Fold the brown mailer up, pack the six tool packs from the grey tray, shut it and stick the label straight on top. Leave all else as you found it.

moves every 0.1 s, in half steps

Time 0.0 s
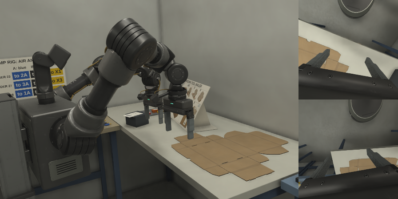C512 R522581476500600500444500583110e489499421 L500597578500600500444500583110e441526594

hold
R500496500 L500498500
R500490500e500490500 L500490500e500490500
R500480500e500480500 L500480500e500480500
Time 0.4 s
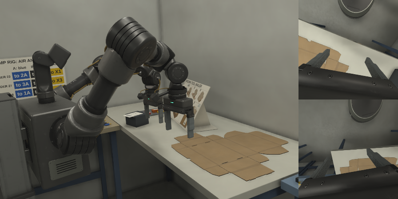C512 R522579476500600500444500583110e489498421 L500596578500600500444500583110e441525594

R500472500e502470499 L498470501e498470501
R497464500e500464500 L497462500e500464500
R498454501e497458500 L499454498e499456498
R500446500e494452502 L500446500e499452496
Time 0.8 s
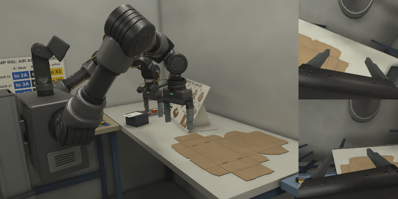C512 R522572476500600500444500583110e489491421 L500589578500600500444500583110e440517594

R500448500e496452501 L500448500e499452496
R499454498e500456500 L500454500e500456500
R500458500e502458499 L500460500e501458502
R500458500e502456499 L500458500e501458502
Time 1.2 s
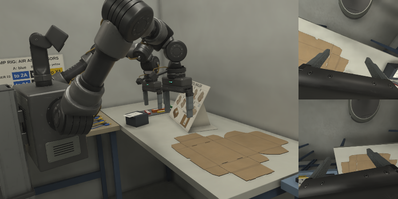C512 R522561476500600500444500583110e488481422 L500577577500600500444500583110e440508593

R498458501e500456500 L500458500e500456500
R498454501e500456500 L500454500e500454500
R500454500e500456500 L498454501e500454500
R500456500e500456500 L498456501e500456500
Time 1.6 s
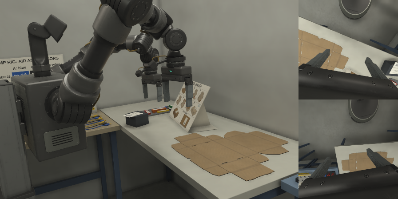C512 R522551476500600500444500583110e488472422 L500568578500600500444500583110e440498593

R500456500e500456500 L500456500e500458500
R500458500e500456500 L500458500e500458500
R500456500e500456500 L500458500e500456500
R497456500e500456500 L500456500e500456500
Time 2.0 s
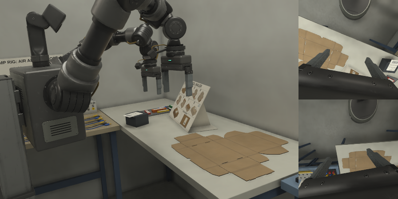C512 R522542476500600500444500583110e488463422 L500559578500600500444500583110e440489593

R498454501e500456500 L500454500e500456500
R500456500e500456500 L500454500e500456500
R500456500e500456500 L500456500e500456500
R500458500e502458499 L500460500e500458503
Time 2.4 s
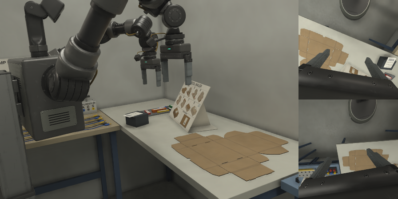C512 R522534476500600500444500583110e488453422 L500551578500600500444500583110e440480593

R500456500e500456500 L498456501e500456500
R500458500e500456500 L498456501e500456500
R498458501e500458500 L500458500e500458500
R497456500e500458500 L499458498e500458500
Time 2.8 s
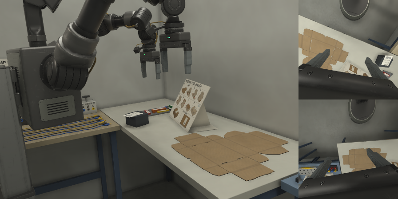C512 R522524476500600500444500583110e488444422 L500541578500600500444500583110e440471593

R500460500e502460499 L500460500e501460502
R500466500e504462499 L500466500e501462504
R500476500e506470498 L500476500e502470506
R500488500e504482499 L498486501e501484504
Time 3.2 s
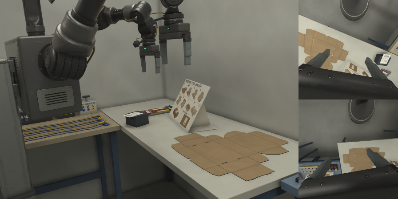C512 R522518476500600500444500583110e489436421 L500535577500600500444500583110e441463594

Le498494501
L500498500
hold
hold
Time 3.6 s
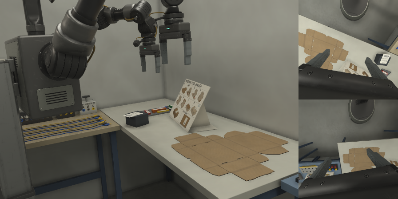C512 R522518476500600500444500583110e489436421 L500534578500600500444500583110e441463594

hold
hold
R502498499
R504498492502502499500
R508498481503506497500
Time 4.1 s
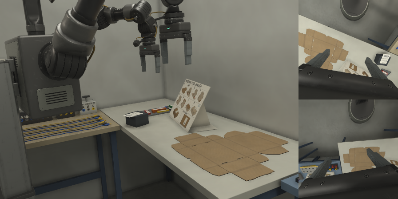C512 R522518475501600501445500584110e489436421 L500534578500600500444500583110e441463594

R513498469505508496500
R520500458506510495500e487510459
R524502447507512496500e482514450
R525506438509516495500e480522441
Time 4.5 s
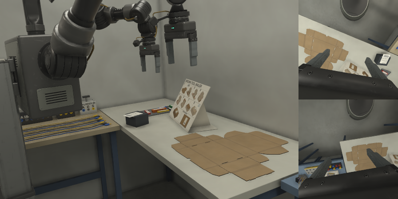C512 R527518466503600506452497588110e487439412 L500534578500600500444500583110e441463594

R524512431511518494500e478532432
R522520425512518495500e479540427
R519530422513518497500e479548424
R516542419513518497500e481560423
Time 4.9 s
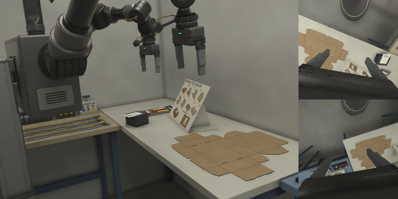C512 R531522452507599513462490592110e482447397 L500534578500600500444500583110e441463594

R513556425513516500500e485570425
R508570434514514501500e490582428
R502582446514512504500e495592434
R498592460512508505500e503602443
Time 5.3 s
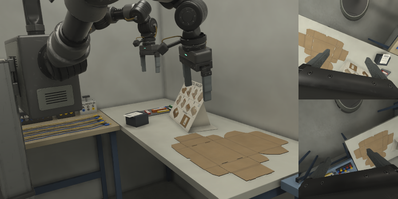C512 R533539437507597524473478594110e480464381 L500534577500600500444500583110e441463594

R495602478514502507500e512608454
R490612500512496508500e522614467
R488620523509488508500e536616484
R487626544508478506500e549620503
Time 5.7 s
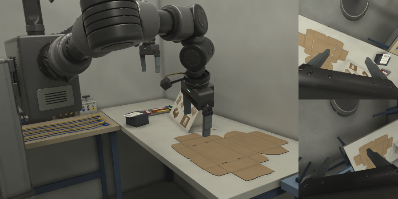C512 R531563438500594533469469590110e484488374 L500534577500600500444500583110e441463594

R487624563507468505500e559616519
R481624578504460505500
R476622590501452502500e574604556
R469616595500444500500e578594573
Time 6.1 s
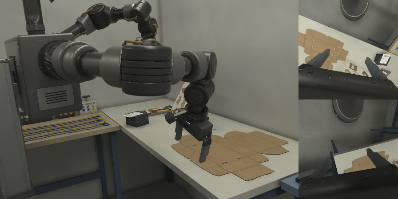C512 R527589455487593533444465575110e498512382 L500534577500600500444500583110e441462594

R469602598496438495500e579574587
R470590592494436492500e576558596
R470578584492436491500e568548602
R474568576490434488500e562536607
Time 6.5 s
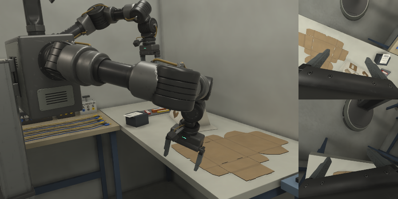C512 R521607474479595521414471543110e514525401 L500534578500600500444500583110e441463594

R481558565489434483500e557520611
R490548554488436482500e550506609
R498536545486438483500e543496607
R508526535485442481500e536488600
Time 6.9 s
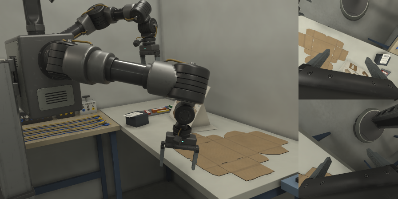C512 R519617485485599503401485501110e524527424 L500534578500600500444500583110e441463594

R516518529484446480500e529482592
R521512522485452481500e522482583
R522506518486456483500e517476574
R524500514486462483500e512478568
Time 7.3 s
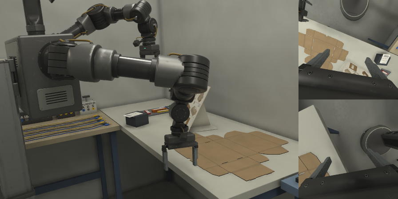C512 R524619489500599490405496468110e529523442 L500534578500600500444500583110e441463594

R526496512487466485500e509478558
R523496509490474488500e506482545
R519496505492480491500e503488532
R513498503495488494500e502490522
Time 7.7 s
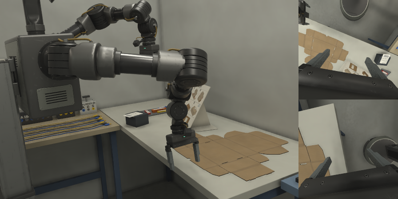C512 R528618491510598484413501451110e531520451 L500534578500600500444500583110e441463594

R506498501496494495500
R500498500499498498500
hold
R500500500
hold
R500500500500500500460 L498502501500500500460
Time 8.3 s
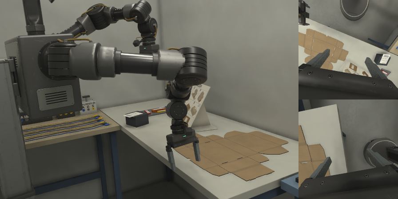C512 R529618491512598483414501450110e531519453 L500534578500600500444500583110e441463594

R500500500500500500460 L493520501500510500460e494500515
R499500498500500500460 L483546501500524500460e488498526
R498500501500500500460 L470578504500540500460e485506538
R498500501500500500460 L460602505500552500460e489526550
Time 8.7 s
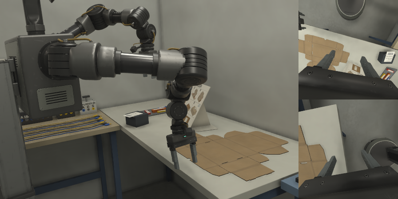C512 R529618491511598483414501450077e531519453 L498541578500600500454500589079e439463598

R498498501500500500460 L454614504500558500460e499548552
R500500500500500500460 L453620505501562502460e505562547
R500500500500500500472 L453620505503562503471
L454620504503562503500
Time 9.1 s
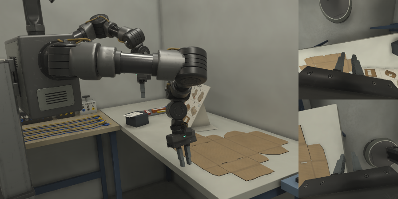C512 R529618491511598483414501450014e531519453 L487568579499600502501498600015e439475608

L453622502502562506500
L453622505505562509500e521564501
R500500500 L451620507506562511500e525562487
L451618507509562511500e528564477
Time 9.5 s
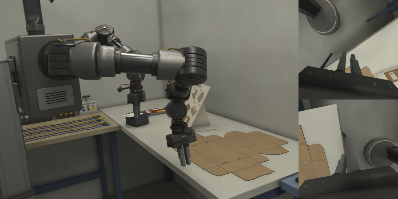C512 R529618491512598483414501450014e531519453 L477594580495600506545497589014e444488609

L455610506509558514500e527572476
L461598506509552514500e520584484
L471574506507538512500e512576493
L478552505506526508500e506560495
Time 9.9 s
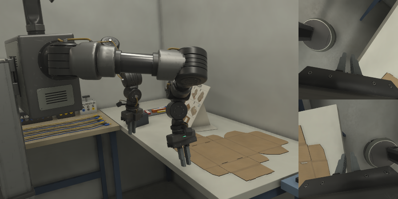C512 R529618491511598483414501450014e531519453 L469614581489598515574498567014e448505605

L487530503504516505500e502536496
hold
L499500498
hold
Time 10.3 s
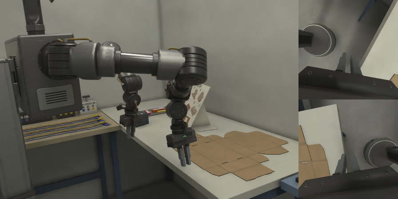C512 R529618491511598483414501450014e531519453 L467618581488598517579499561014e448509605

hold
B502500499
B511500495
B524500488
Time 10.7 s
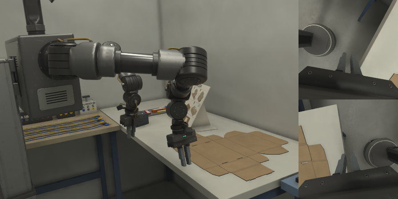C512 R529618491512598483413502450014e532519453 L469618582489598517579498561014e450509606

B537499481
B548499476
B554499474
R503502500 B558499472
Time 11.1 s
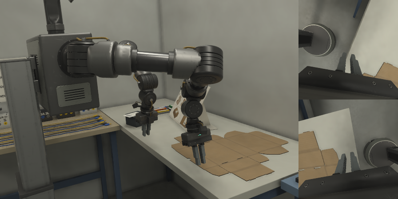C512 R546618492510598482410501456014e545519454 L492618586489598518583499555014e474509611

B557498471
B553499473
B545499478
B534499484
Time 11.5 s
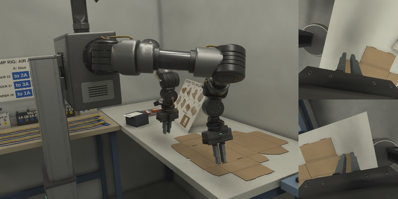C512 R565619491508598481407501463014e561519453 L518618590491598519587499549014e502509616

B521500489
hold
hold
R492494499
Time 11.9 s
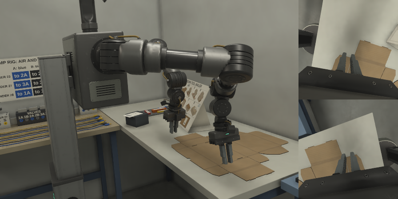C512 R569619491508598481406501465014e564519453 L524618590491598519588499547014e509509617

hold
hold
R506520501 L506520501
R502536499 L502536499e499538498
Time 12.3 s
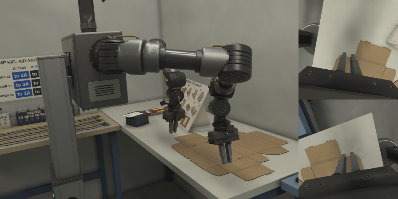C512 R569620491508598481406501465014e564519453 L524620590491598519588499547014e509510616

R499550498 L499550498e496560501
R500554500 L500554500e491566505
R501546502 L501548502e493556501
R501534502 L501536502e494540499
